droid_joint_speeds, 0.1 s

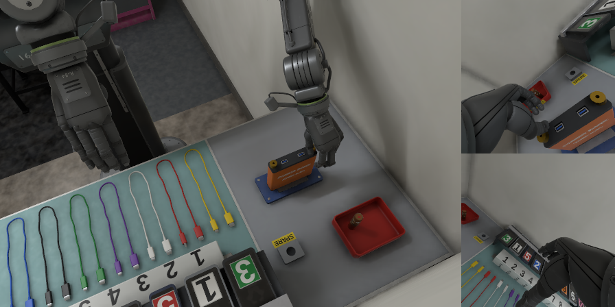R joints 137 5 -113 101 -84 67 -87, 469 74 379, 0 0 -100, 100 0 0, 81, tips 13 -10 103, 18 89 104, 3 90 105, -11 90 102, -24 88 86. L joints 60 80 -76 101 59 -44 38, 516 433 130, 0 1 -100, -100 -9 0, 19, tips 14 -26 104, 20 -57 105, 5 -58 105, -9 -34 55, -18 -33 50. Torso joints 782. Base. Camera 805 148 774, -50 16 -85, 39 92 -6

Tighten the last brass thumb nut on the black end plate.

[-0.01, -0.01, 0.00, -0.02, 0.00, 0.00, -0.01, 0.00, 0.000, 0.000, 0.000, 0.000, 0.000, 0.000, 0.000, 0.000, 0.000, 0.000, 0.000, 0.000, 0.000, 0.000, 0.000, -0.04, 0.11, -0.01, 0.04, 0.05, 0.07, -0.05, 0.67, -0.005, 0.009, 0.004, 0.000, 0.000, 0.000, 0.000, 0.000, 0.000, 0.000, 0.000, 0.000, 0.000, 0.000, 0.000, 0.000, 0.000, 0.000, 0.00]
